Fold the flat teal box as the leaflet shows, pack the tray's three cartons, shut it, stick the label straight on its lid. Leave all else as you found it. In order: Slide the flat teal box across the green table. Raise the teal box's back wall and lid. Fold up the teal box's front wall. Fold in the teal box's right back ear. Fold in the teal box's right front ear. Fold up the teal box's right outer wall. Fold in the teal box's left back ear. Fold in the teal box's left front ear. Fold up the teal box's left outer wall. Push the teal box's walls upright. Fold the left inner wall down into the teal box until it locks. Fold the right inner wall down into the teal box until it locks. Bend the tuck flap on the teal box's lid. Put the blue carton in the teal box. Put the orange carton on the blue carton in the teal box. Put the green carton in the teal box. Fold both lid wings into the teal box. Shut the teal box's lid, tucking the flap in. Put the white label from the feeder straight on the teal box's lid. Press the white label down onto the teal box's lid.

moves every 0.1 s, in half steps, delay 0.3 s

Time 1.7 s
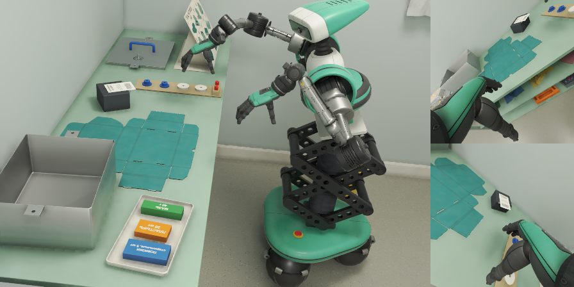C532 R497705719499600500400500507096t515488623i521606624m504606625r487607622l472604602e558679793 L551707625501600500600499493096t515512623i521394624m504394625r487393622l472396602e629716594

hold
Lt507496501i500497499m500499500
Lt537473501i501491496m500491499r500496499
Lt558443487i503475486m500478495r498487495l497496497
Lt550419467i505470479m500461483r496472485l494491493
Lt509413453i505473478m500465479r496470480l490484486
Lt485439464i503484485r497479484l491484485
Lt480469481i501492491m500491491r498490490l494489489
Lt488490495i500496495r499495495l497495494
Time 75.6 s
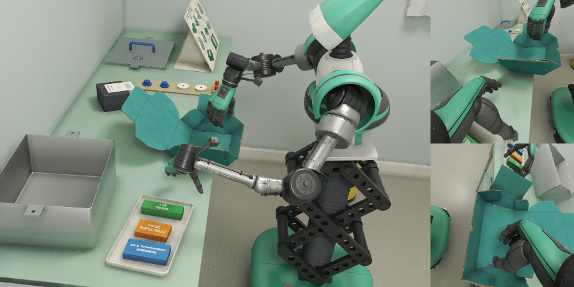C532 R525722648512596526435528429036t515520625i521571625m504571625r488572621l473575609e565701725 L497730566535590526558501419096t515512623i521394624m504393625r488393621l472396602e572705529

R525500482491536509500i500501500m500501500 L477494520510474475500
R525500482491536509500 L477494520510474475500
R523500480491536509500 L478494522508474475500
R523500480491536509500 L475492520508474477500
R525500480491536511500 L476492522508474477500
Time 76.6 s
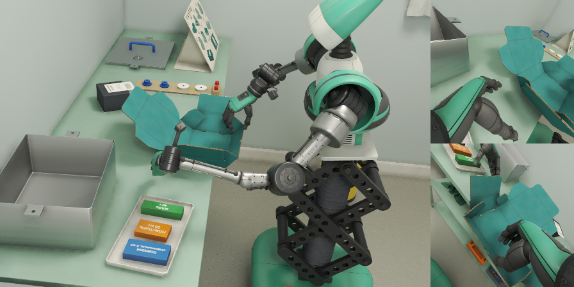C532 R537723637503600503402504482032t515524625i521570625m504571625r488571621l473573609e567710716 L485726578550563560585477453096t515512623i521394624m504393625r488393621l472396602e563705538

R490552501499502512500e520506525 L467526561507498485500
R488552503499500512500e522508522 L468540575508512493500
R490544503499500510500e517506519 L478532576506516500500
R494530502499500508500 L491518565504516502500
R498514500 L500504548504512502500
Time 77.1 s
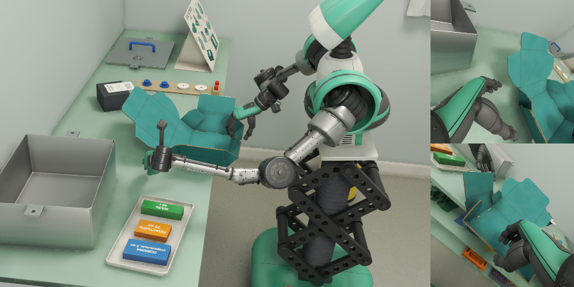C532 R537733635491600500401491495032t515524625i521570625m504571625r488571621l473573609e571713719 L477728590552548570585465460096t515512623i521394624m504393625r488393621l472396602e554703549

L503502534504508500500
L501500518
hold
hold
hold
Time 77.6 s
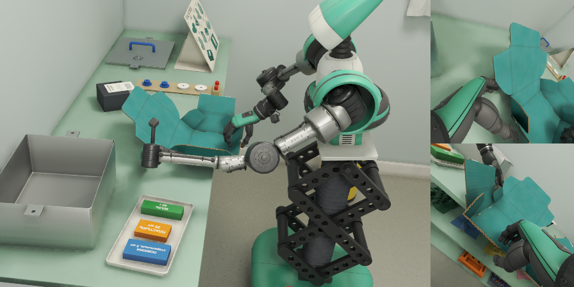C532 R536739635486599499401486495032t515524625i521570625m504571625r488571621l473573609e573714721 L475732604560545566580467450096t515512623i521394624m504393625r488393621l472396602e549701558

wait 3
Rt500502500i500499500m500499500
R498498500t500505500i500496500m500495500r500496500l500496500
R496498500500500498500t500505500
Rt500505500i500496500m500495500r500496500l500495500
R498498500500500496500t500505500i500495500m500495500r500496500l500495500
R496496500502500494500t500504500m500495500r500496500l500495500
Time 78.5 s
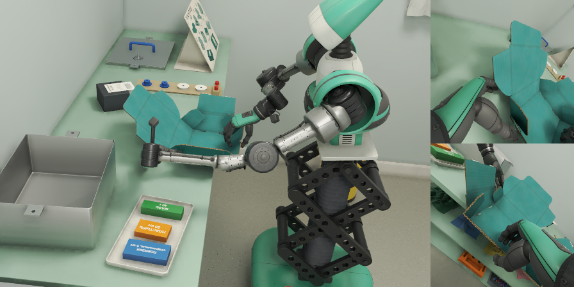C532 R535738635486599499401486495026t515527625i521568625m504568625r488569621l472571609e573714721 L475732604560545566580467450096t515512623i521394624m504393625r488393621l472396602e549701558

R488496501501500488500t500505500i500495500m500495500r500496500l500494500
R482496499502500480500t500505500i500495500m500495500r500496500l500494500
R478496502502500472500t500505500i500495500m500495500r500496500l500494500
R478494502501500466500t499500500i500495500m500495500r500496500l500494500
R476494502501500464500i500499500m500495500r500496500l500494500 L500496500502500500500
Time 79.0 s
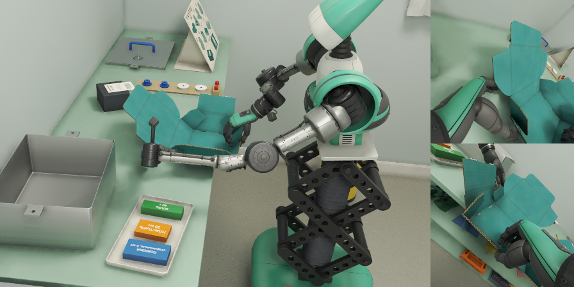C532 R534738635494600500400494495012t516533625i521561625m504560625r488563621l472563610e571713719 L475732604560545566580467450096t515512623i521394624m504393625r488393621l472396602e549701558

R476496502502500468500m500495500r500496500l500495500 L500494498504500500500
R472498504502498480500t501510497i500496498m500499499r500493500 L498490496506498502500
R468498504501496492500t503526490i499487495m500496497r500493500 L498488496508496501500
R466498505500496500500t505538482i499480492m500492495 L498488494508496501500
R466500507500496502500t505536480i498478490m500489494 L498486494510496501500
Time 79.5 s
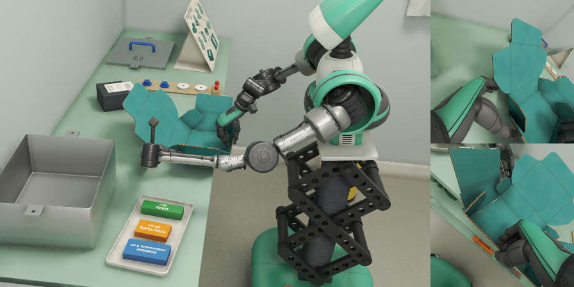C532 R529737636523597501403523495007t515533625i521558625m504553626r488556621l472554610e567712714 L475731603560544567580468449096t515512623i521394624m504393625r488393621l472396602e549701558

R466500507500494500500i496477489l500499500 L498486494510496499500
R466500505498494500500t500534480m501492496r500499500 L498486494510496499500
R470504504498496500500i496477488m502491495 L498486494510496501500
R478508504500496498500t502533481 L500488496508498501500
R488512503500498496500 L500490498506498502500
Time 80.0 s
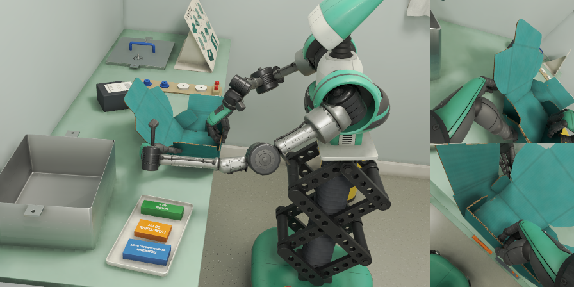C532 R520737638524597503404525490000t517542623i522555625m503552624r488550621l472552610e565709714 L474727602557538573582473450096t515512623i521394624m504393625r488393621l472396602e550702557

R496514502500500496500 L498492498506498500500i500501500
R500518502500500496500 L498496498
R500520502e500500502
R500520502502500496500
Rt504535479i499480490m500492496
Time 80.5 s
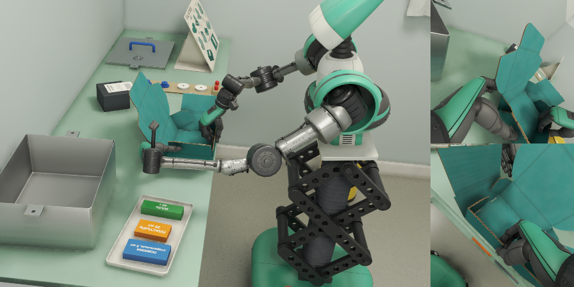C532 R516738638525597502404525488000t517541623i520554625m505552624r488550621l472552610e564709713 L474724601555534576583477450096t515512623i521395624m504393625r488393621l472396602e550702556

hold
hold
hold
hold
L494502500
hold
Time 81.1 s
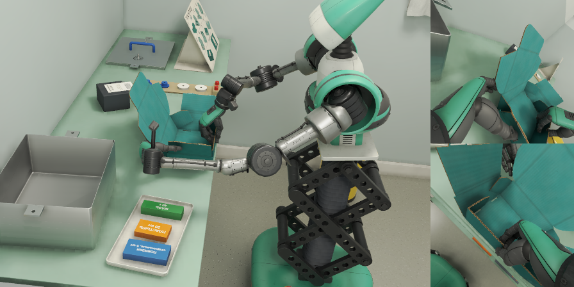C532 R516738638526597502404526488000t517541623i521554624m504551623r488550621l472552610e564708714 L474724601555534576583477450096t515512623i521395624m504393625r488393621l472396602e550702556

hold
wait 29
R502520502 L499504508498502502500t501492502i500506501m500503500r500503500l500501501
R502522502 L499506516498502506500t501486502i500513501m500508500r500508500l500505503
R502524502 L504508526497504508500t500483501i500510501m500512500r500513500l500509505
R502526502 L508508529497506508500t500487500i500499500m500512500r500512500l501509504
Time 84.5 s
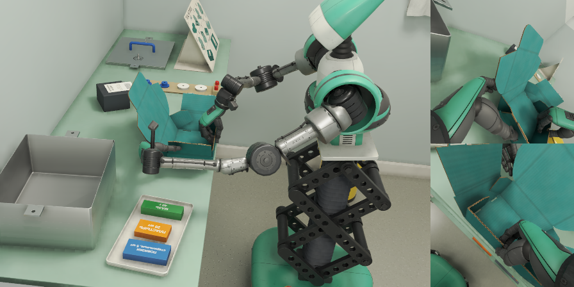C532 R516738638526597502404526488000t517541623i521554624m504551623r488550621l472552610e564708714 L473725602555535576583477450096t515511623i521396624m504394625r488394621l472396602e550702557

L512514527497506508500t500488500m500512500r500512500l501510504
L513518519496504506500t500493500m500512500r500512500l500509503
L513522511496500504500t500490500i500508501m500501500r500502500l500503501
L512524505496498502500t502476497i500518502m500503500
L512526501496498502500t503462491i499525501m500506499
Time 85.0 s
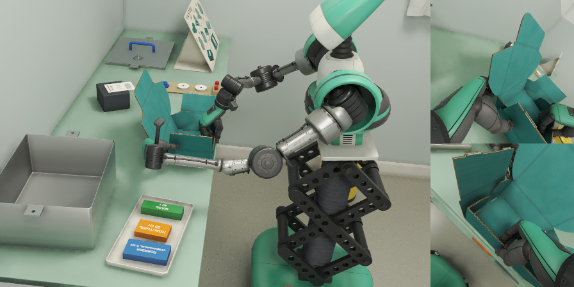C532 R516738638526597502404526488000t518540623i521553624m504550622r488550621l472552610e564708714 L476727608556541572583482447069t515490624i521400625m504412625r488413621l472410609e552706558

L510524501t504463488i499524499m500511499r500501500l500501500
L508516501498498500500t502476491i500520497m500512499r500503500l500503501
L506510502496494498500t501490497i500515496m500513498r500508500l500508501
L504508504496492498500t500502503i500508498m500508499r500513500l500513500
L504510504498492498500t500509506i500502500m500504501r500515500l500514500
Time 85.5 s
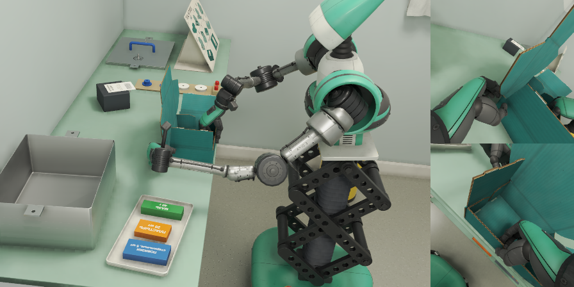C532 R516738638526597502404526488000t518540623i521553624m504550622r488550621l472552610e564709714 L480733608553544572584482449013t516453616i521426626m504423624r488413621l472411609e557711556

L506510506498494498500t499514507i500498501m500500502l500509499
L508510505496494498500m500500501l500505500
L508510505496492498500t501508503e519510485
L509510507498492498500t501505501i500499500m500501500
L507510510t501504501
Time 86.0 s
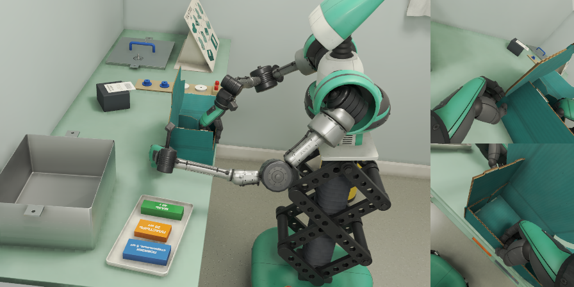C532 R515738638526597502404526488000t518540623i521553624m504550622r488550621l472552610e564709714 L480734608548546574587480456019t514462622i521427625m504427625r488430621l472428609e561714553

L507510514t501505501
L507508517m500502500
L508508521t502504501i500499500
L510508521
hold
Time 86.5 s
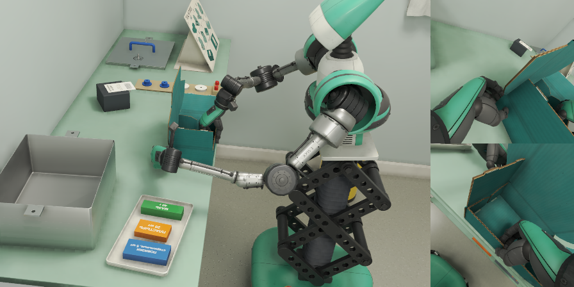C532 R515738638526597502404526488000t518540623i521552624m504550622r488550621l472552610e564708714 L481735609545547576589480460027t513467623i521425625m504425625r488430621l472429609e564715551

L507506519i500501500
hold
hold
L507508516
L507508516500500498500t504502502i500501500
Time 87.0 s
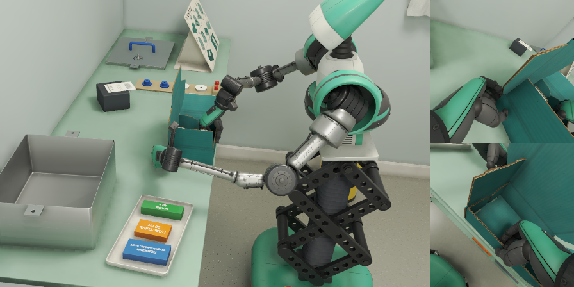C532 R516739638526597503404526488000t518539623i521552623m504549622r488550621l472552610e564708714 L481735610545547576589480459030t511468623i521424625m504424626r488430621l472429609e564716551

R502524500 L505508516498494498500t504507502i500499500m500501500r500497500l500496500
L503508514498486500500t504514502i500495500m500496500r500490500l501492500
R502526500 L505506508500476502500t505518501i500493500m500493500r500486500l500486500
L504504502500470506500t506517500m500492499r500488500
L506502498501466508500t508515500m500496500r500494500
L506500494503464510500t509511500
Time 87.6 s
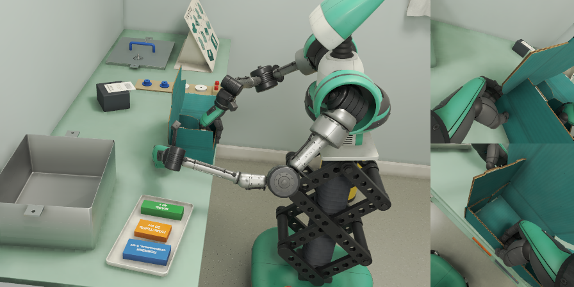C532 R516739638526597502404526488000t518539623i521551623m504549622r488550621l472552610e564708714 L481735610538549579593480468045t508480624i521419625m504420626r488421622l473420610e568718550

L510498493505466512500t510508500l500499500
L514498495507468514500t511506500
L524500498511474517500
L534502499516480521500t511506501
L538502501516488521500
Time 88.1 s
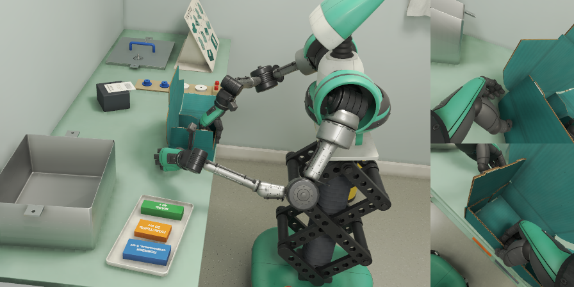C532 R515739638526597502404526488000t518539623i521551623m504549622r488550621l472552610e564709714 L483735608508549587599490496059t512490623i521417625m504416626r488416622l472414609e584724544

L535504505515494519500t510508501
L521504508511498511500t509510501
hold
Lt507513500
L503504514t507513500
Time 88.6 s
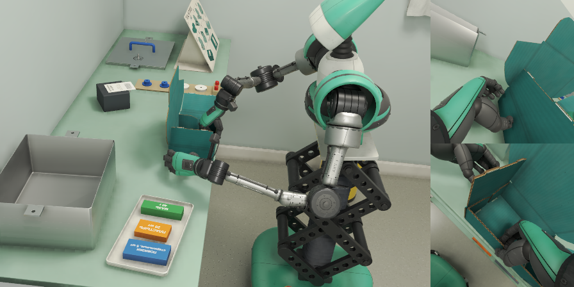C532 R515739638526597502404526488000t518538623i521551623m504549622r488550621l472552610e564709714 L490734606492539592600507505054t516486624i521417625m504416626r488416622l472413609e599729545

L503504514500500500500t506516500i500498500m500498500r500498500l500499500
L501500514501500510500t506517499l500498500
L501498516500500522500t506517499
L505496518500502532500t506516499
L507496517499502536500t505515499
L507498517499500536500
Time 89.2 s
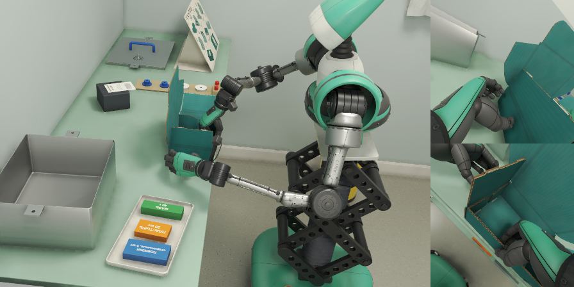C532 R515739638526597503404526488000t518538624i521551623m504548622r488550621l472552610e564709714 L490733605490538592599513505060t516490625i521415625m504415626r488414622l472412609e600730546

L507500517501500536500
L509500519501502536500
L508500521499504536500t504508499
L506500524495506537500t504506499
L506500526493510537500t504503499
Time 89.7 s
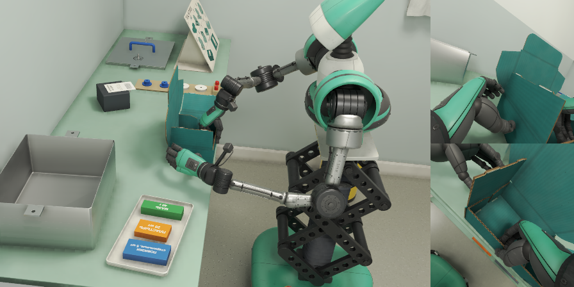C532 R515739638526597503404526488000t518538623i521551623m504548622r488550621l472552610e564709714 L491730606481534592589545502067t516497625i521415625m504415626r488414622l472411609e604734555

L504500526490512533500t504500500
L502500526490514531500t503497501i500502500m500501500
L502500526488516531500t501480501i500509500m500505499
R504524500500500496500 L502500526486518529500t501466499i500516499m500508499
L502500526486518529500t502461496i500517498m500508498
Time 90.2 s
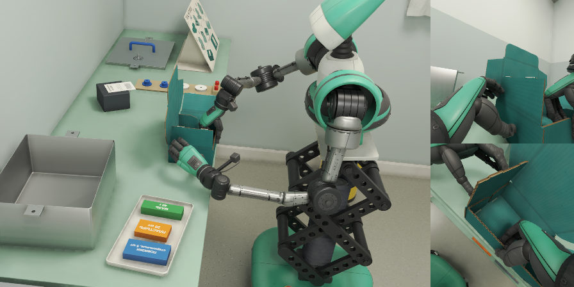C532 R515739638526597503404526488000t518538623i521551623m504549622r488550621l472552610e564709714 L493729608479535591571570489072t516501623i521414625m504415626r488414622l472411609e600736561

L504500526486520529500t504471496i500510499m500503499
L506500526482520527500t505491498i501500500m500498500
R506524496 L506500526480520526500t505504501i501495501m500495501
L504500526478520522500t505509502i501494501m500495501
L504504528475522520500t505510502i501494500
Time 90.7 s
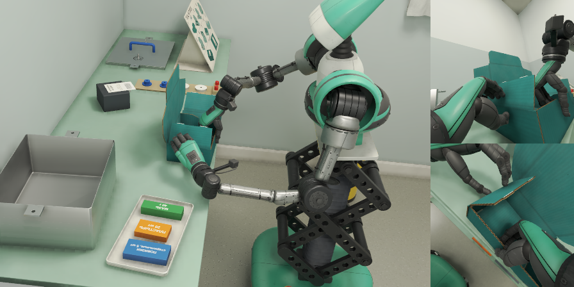C532 R515739639526596502404526489000t518538624i521551623m504548622r488549621l472552610e564709714 L494728611483543589547583469032t510472622i520427625m504423624r488414622l472411609e593734560

L504508528473522518500t506510502i501495500m500498500
L504510526471520518500t506507501i500496500m500498500
L504510524471520516500t506504501
L502510520473520516500t506496500i500512500m500512500r500520500l500520500
L501510518479516514500t505495501
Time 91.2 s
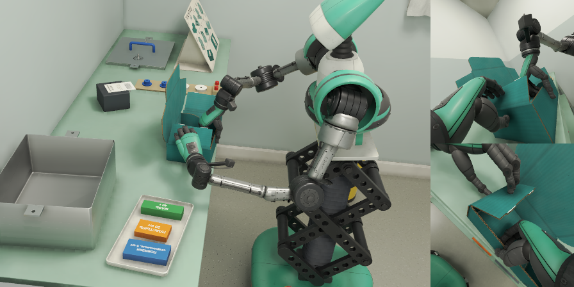C532 R515739639526596502404526489000t518538624i521551623m504548622r488549621l472552610e564709714 L496728614488559580523580444052t509485624i521418625m504417625r488414622l472411609e585730556

L501512514485512509500
L501510512t504495501
L499512510498504500500t504495500i500503500
hold
hold
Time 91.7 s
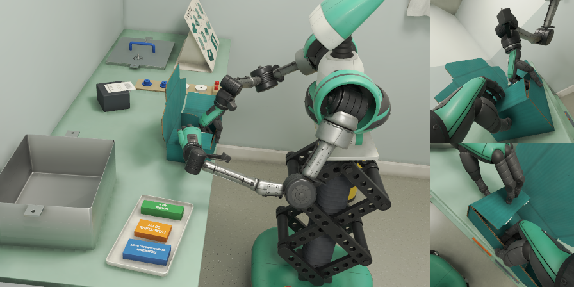C532 R515739639526597502404526489000t518538623i521551623m504548622r488549621l472552610e564709714 L497729616489573568505568427046t511488624i521427625m504427625r488433622l472431609e579727553

L499510508t504496500
L499512508500502500500t504488500i500504499m500502500
L499514508494502502500
L497518508484504505500
L495518512479506508500t503491500
